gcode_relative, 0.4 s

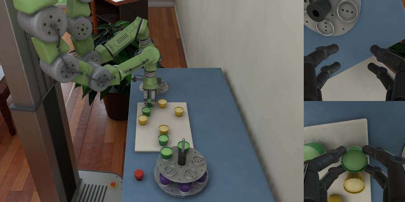R 367 177 41, 0 0 -100, -2 100 0, 27, tips 18 -21 146, 18 22 146, -18 22 146, -18 -21 146. L 343 452 111, 21 27 -94, -79 61 0, 54, tips 19 35 147, 18 -35 147, -18 -34 147, -18 34 147. Base. Camera 518 -1054 919, -9 81 -58, 99 12 0

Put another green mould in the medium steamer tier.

T1 G91 G1 X0.9 Y-1.8 Z23.6 A0.2 B0.0 C0.3 S10.6
T1 M100 (thumb) 0.0 2.1 -0.7
T1 M100 (index) 0.0 -3.2 -1.2
T1 M100 (middle) 0.0 -3.6 -0.8
T1 M100 (ring) 0.0 2.8 -1.2
T2 G91 G1 X0.0 Y0.0 Z0.0 A0.0 B0.0 C0.0 S53.5
